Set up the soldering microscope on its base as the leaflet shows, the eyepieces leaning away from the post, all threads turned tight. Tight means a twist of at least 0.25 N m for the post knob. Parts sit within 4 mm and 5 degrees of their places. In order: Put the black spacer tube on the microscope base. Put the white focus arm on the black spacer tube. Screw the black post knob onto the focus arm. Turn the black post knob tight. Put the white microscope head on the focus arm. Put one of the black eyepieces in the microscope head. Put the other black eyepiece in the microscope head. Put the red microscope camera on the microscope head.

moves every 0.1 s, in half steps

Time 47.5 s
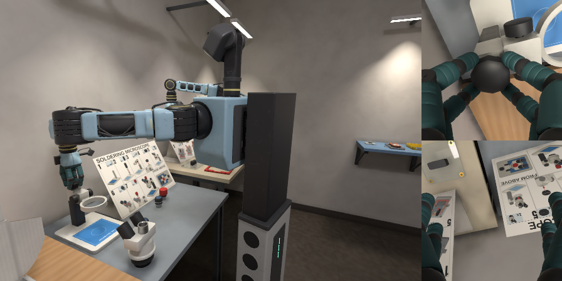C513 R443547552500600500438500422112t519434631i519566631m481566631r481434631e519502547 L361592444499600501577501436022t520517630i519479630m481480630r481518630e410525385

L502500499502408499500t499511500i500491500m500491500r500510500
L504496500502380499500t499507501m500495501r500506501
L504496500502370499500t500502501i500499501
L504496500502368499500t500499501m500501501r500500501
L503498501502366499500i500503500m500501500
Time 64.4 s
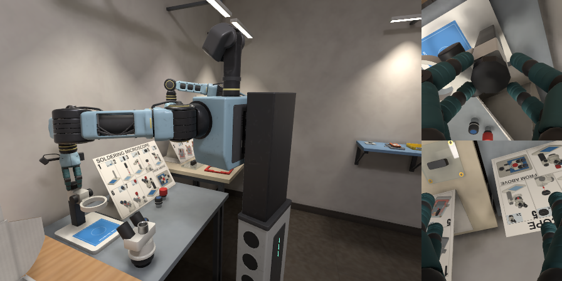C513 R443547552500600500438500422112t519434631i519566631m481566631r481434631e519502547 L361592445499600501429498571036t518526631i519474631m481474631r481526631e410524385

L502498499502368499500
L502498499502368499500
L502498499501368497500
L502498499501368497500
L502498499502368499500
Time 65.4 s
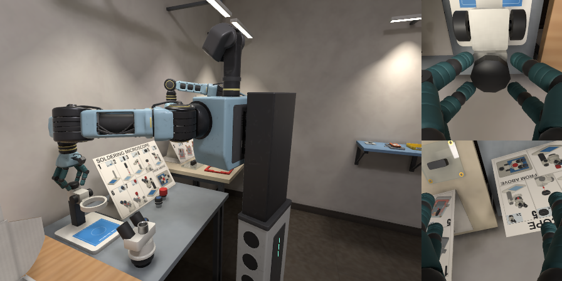C513 R443547552500600500438500422112t519434631i519566631m481566631r481434631e519502547 L361592444498600501465500406036t518526631i519474631m481474631r481526631e410523385

L504498498503374496500
L504498498501412497500
L504498498502454499500
hold
hold
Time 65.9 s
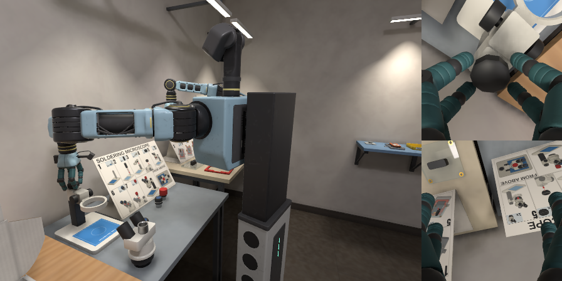C513 R443547552500600500438500422112t519434631i519566631m481566631r481434631e519502547 L361592444499600501524501403036t518526631i519474631m481474631r481526631e410523385

L503498501
L503498501500502500500t500495500i500506500m500505500r500495500
L503498501500506500500t500488500i500512500m500511500r500489500
L503498501500510500500i500512500m500511500r500489500
L504498498498512501500t500499500i500503499m500502500r500498500
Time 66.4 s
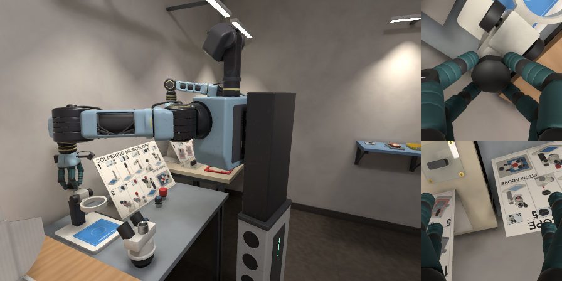C513 R443547552500600500438500422112t519434631i519566631m481566631r481434631e519502547 L361592444499600501521502402024t519519632i519479632m481481631r481518631e410523385

L502498499498520501500t500493497i500514494m500510496r500490496
L502500499498554501500t500486493i500525488m500520490r500480490
L502498499500592500500t500484493i500528487m500524489r500477489e498498505
L502498499501620502500i500526488m500522490r500479490
L502496499499628503500t499484492i500529485m500525487r500477488
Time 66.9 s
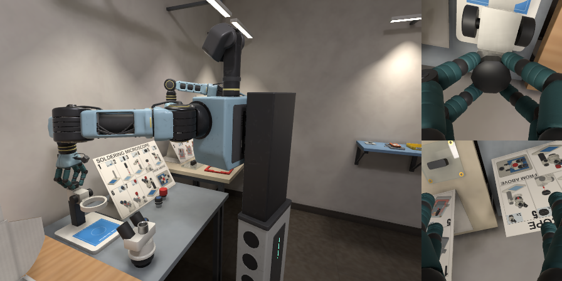C513 R443547552500600500438500422112t519434631i519566631m481566631r481434631e519502547 L361593444499600502466501406020t519517630i519481631m481483630r481516629e410523385

L502496499499632503500t499482491i500532482m500528485r500473485
L502496499497632504500t499480490i500535479m500531482r500471483
L502496499499632503500
L502496499499632503500i500535480e497498508
L502496499499632503500
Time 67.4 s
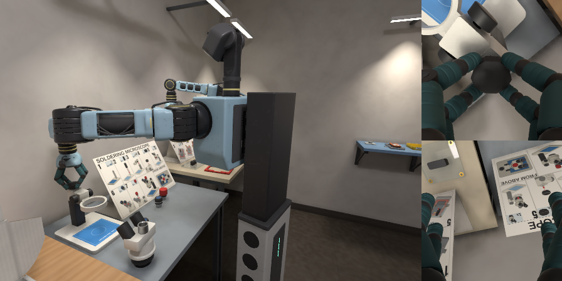C513 R443547552500600500438500422112t519434631i519566631m481566631r481434631e519502547 L361593445499600501403500478019t519517629i519482630m481484629r481515629e410524385

L502496499497632504500
L502496499497632504500
L502496499499632503500
L502496499499632503500
L502496499499630503500
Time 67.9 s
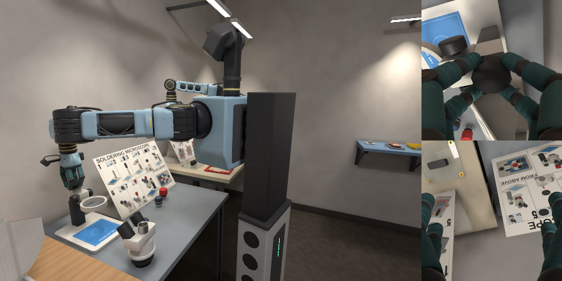C513 R443547552500600500438500422112t519434631i519566631m481566631r481434631e519502547 L361593445500600501422499562019t519517629i519482630m481484629r481516629e410524385

L502496499499630503500
L502496499499632503500e499494503
L502496499499632503500
L502496499502632504500
L502496499501632502500
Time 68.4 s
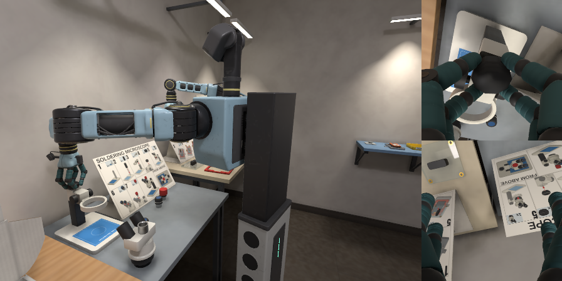C513 R443547552500600500438500422112t519434631i519566631m481566631r481434631e519502547 L361593444499600500509500600019t519517629i519482630m481484629r481516629e410524385

L502496499501632502500
L502496499499632503500
L502496499499632503500
L502496499499632503500
L502496499501632502500
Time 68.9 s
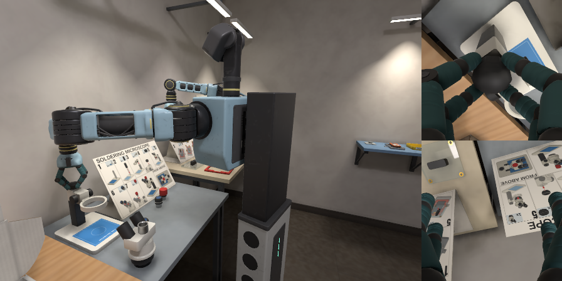C513 R443547552500600500438500422112t519434631i519566631m481566631r481434631e519502547 L361593444499600500593501537019t519517629i519482630m481484629r481516629e410525385

L502496499501632502500e499498503
L502496499501632502500
L502496499499632503500
L502496499498624501500
L504496498498588501500
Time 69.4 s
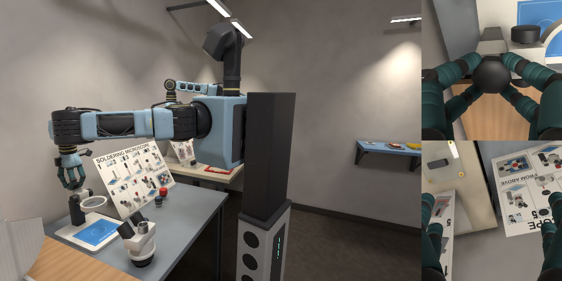C513 R443547552500600500438500422112t519434631i519566631m481566631r481434631e519502547 L361593444498600501588502452019t519517629i519482630m481484629r481516629e410525385

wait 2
Lt499485494i501527486m501523489r501478489
Lt499486494i501526487m501521490r501479490
Lt499488495i501522490m501518492r501483492
Lt500496499i500508498m500507498r500494498
L504496498500498500500t500501500i500499500m500499500r500501500
L504496498500496500500t500503500i500497500m500497500r500503500
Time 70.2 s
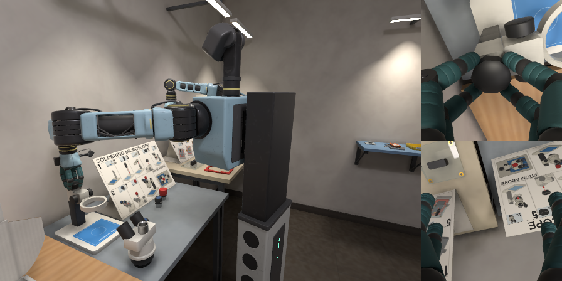C513 R443547552500600500438500422112t519434631i519566631m481566631r481434631e519502547 L361593444499600501577502436023t520518630i519480631m481482630r481517629e410525384

L504496498502486499500t500504500i500496500m500496500r500504500
L504496500502448499500
L503498501502406499500i500498499
L503498501502376499500e498496505
L503498501502366499500
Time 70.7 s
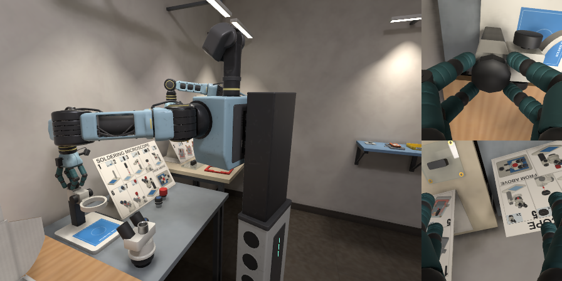C513 R443547552500600500438500422112t519434631i519566631m481566631r481434631e519502547 L361593444499600501597501477030t520522630i519476630m481478630r481521629e410525384

L504498500502364499500t499502500i500499500m500498500r500503500
L504498500501362497500t499503501i500498501m500497501r500504501
L504498500501362497500m500497501r500504501
L504498503502362499500t500502501m500497501r500503501
L502498504500362500500r500502501e498496510
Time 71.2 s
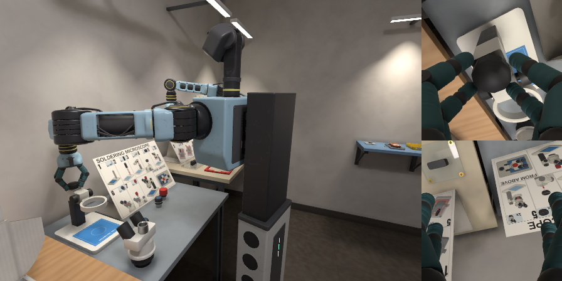C513 R443547552500600500438500422112t519434631i519566631m481566631r481434631e519503547 L361593444499600501577500564035t519525630i519474631m481476631r481524630e410525385

L501498502502362499500
L503498501502362499500t500501500m500499500
L502498499502362499500r500501500
L502498499501362497500
L500498500501362497500
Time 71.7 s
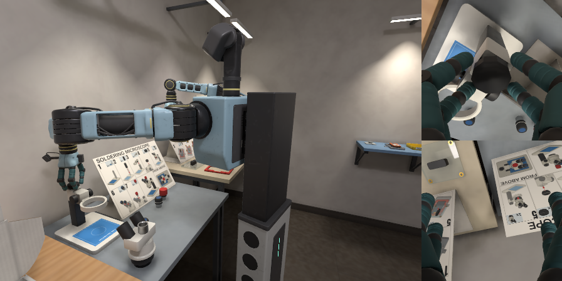C513 R443547552500600500438500422112t519434631i519566631m481566631r481434631e519502547 L361593445499600501473498596037t519526631i519474631m481474631r481526631e410524385

L503498501501364497500e497494508
L502498499500364500500
L502496499500362500500
L502498499502362499500
L502498499502362499500
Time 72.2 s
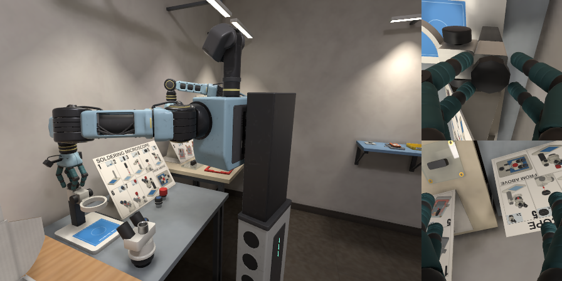C513 R443547552500600500438500422112t519434631i519566631m481566631r481434631e519502547 L361593445498600501403498526037t519527631i519474631m481474631r481527631e410523385

L502498499501362497500
L502498499501362497500
L502498499502362499500
L504498498502364499500e497494504
L504498498502370499500
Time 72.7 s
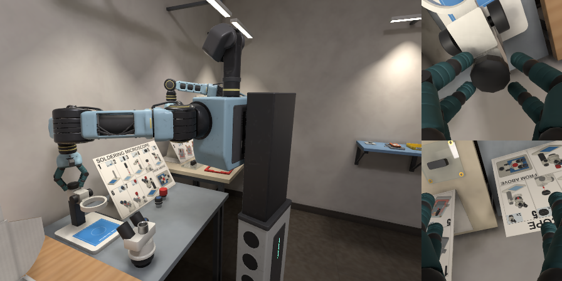C513 R443547552500600500438500422112t519434631i519566631m481566631r481434631e519502547 L361593444498600501429500430037t519527631i519474631m481474631r481527631e410524385

L504498498502408499500
hold
hold
hold
L502498499500500500500
hold
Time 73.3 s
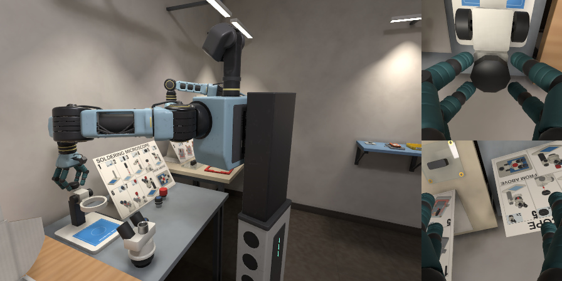C513 R443547552500600500438500422112t519434631i519566631m481566631r481434631e519502547 L361593444499600501462501407037t519527631i519474631m481474631r481527631e410523385

Lt500495500i500506500m500506500r500494500
L504498500500506500500t500489500i500512500m500512500r500488500
L504498500500510500500t500489500i500512500m500512500r500488500
L504498498500514500500t500500499i500503499m500502499r500498499
L502498499500520500500t500493496i500514494m500512494r500490495
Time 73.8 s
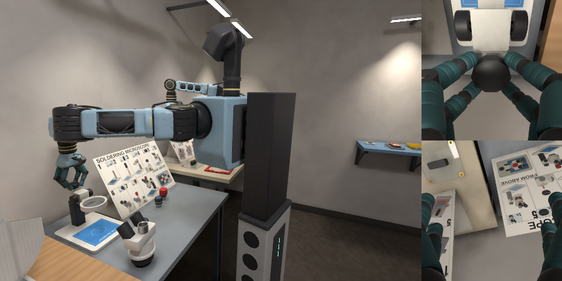C513 R443547552500600500438500422112t519434631i519566631m481566631r481434631e519502547 L361593444499600501457501410026t519521631i519479632m481481631r481519631e410523385

L502500499498552501500t500486493i500524488m500522489r500479489
L502498499499590503500t500483493i500528486m500525487r500476488
L502496499499618503500t499482492i500530484m500527486r500474486
L502496499499628503500t499481491i500533481m500529484r500472484
L502496499499630503500t499480491i500535480m500530483r500470483
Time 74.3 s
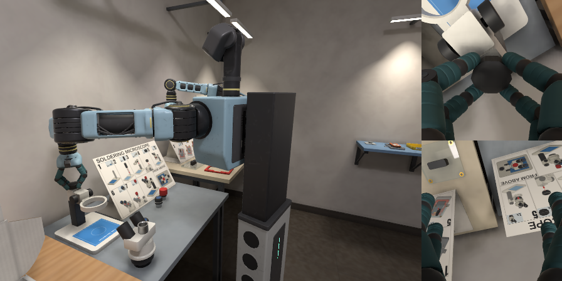C513 R443547552500600500438500422112t519434631i519566631m481566631r481434631e519502547 L361593445499600501408500461021t520518629i519481630m481484629r481516629e410524385

L502496499499630503500r500471484
L502494499499630503500e498496505
L502494499499630503500
L502494499499630503500
L502494499499630503500
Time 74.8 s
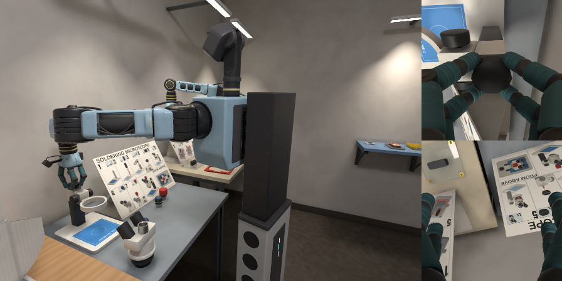C513 R443547552500600500438500422112t519434631i519566631m481566631r481434631e519502547 L361593445500600501416499554020t520518629i519481630m481485629r481516629e410524386

L502494499499630503500
L502496499499630503500
L502496499501630502500
L502494499502630504500
L502494499502630504500e498496501
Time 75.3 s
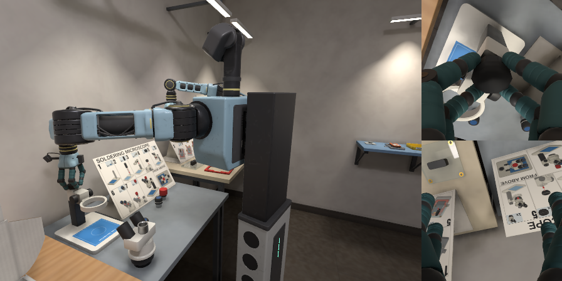C513 R443547552500600500438500422112t519434631i519566631m481566631r481434631e519502547 L361593444500600501488499599020t520518629i519481630m481485629r481516629e410525385

L502494499500630504500
L502494499499630503500
L502494499499630503500
L502494499501630502500
L502494499501628502500i501534480m501528484r501471484
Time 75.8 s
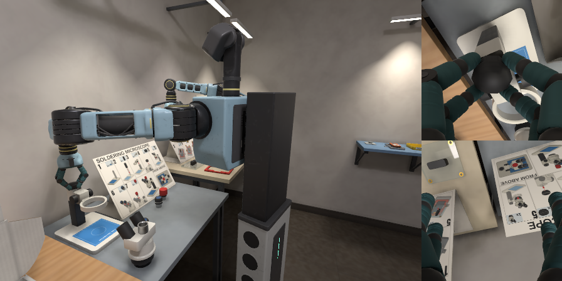C513 R442547552500600500438500422112t519434631i519566631m481566631r481434631e519502547 L361593444499600501582500558020t520518629i519481630m481485629r481516629e410524385

L503494501501618502500
L503494501499604503500
L503494501498588501500
L503494501500572500500
L504494500500546500500i501535479m501527484r501472484
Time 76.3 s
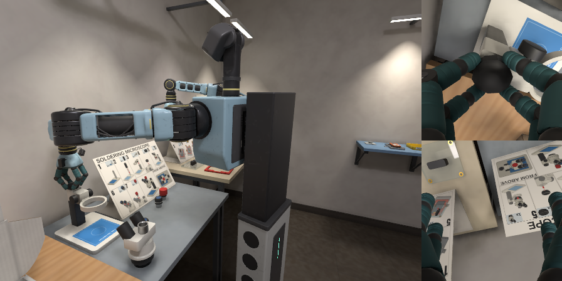C513 R442547552500600500438500422112t519434631i519566631m481566631r481434631e519502547 L361593444499600501600501492021t521518629i519481630m481487629r481515629e410525385

Li501535479m501527485r501472484
L505494502t497480491i501536479m501525486r501473485
Li501536478m501524486r501473485
Li501536478m501524486r501473485
L505494502500506500500i501536478m501524486r501473485
L505494502500514500500i501536478m501524486r501473485e500492504
L505494502501522502500i501536478m502524486r502473485
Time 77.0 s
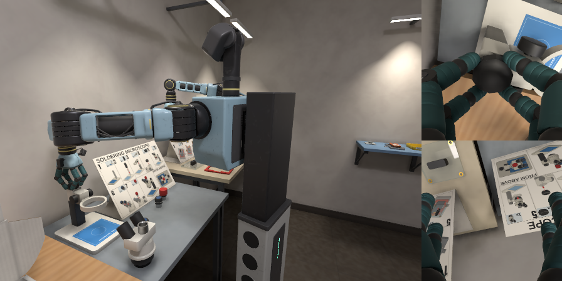C513 R442547552500600500438500422112t519434631i519566631m481566631r481434631e519502547 L361593444499600501599501486021t521518629i519481630m481488628r481515629e410525385

L505494502501520502500i502536478m502524487r502473485
Li502536478m502523487r502473485
Li502536478m502522487r502473485
L506494504498506501500i502536478m502522488r502473485
Li502536478m502522488r502473485
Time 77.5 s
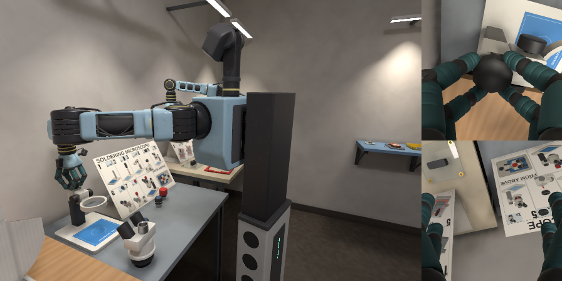C513 R442547552500600500438500422112t519434631i519566631m481566631r481434631e519502547 L361593444499600502598501480021t521518629i519481630m481489628r481515629e410524384

Li502536478m502522488r502473485
Lt498485494i502529485m502517491r502479490
Lt499495498i501511496m501506497r501493497
Lt500501500i500499500m500499500r500501500
Lt499503500i500498500m500497500r500503500
Lt499505500i500496500m500495500r500505500
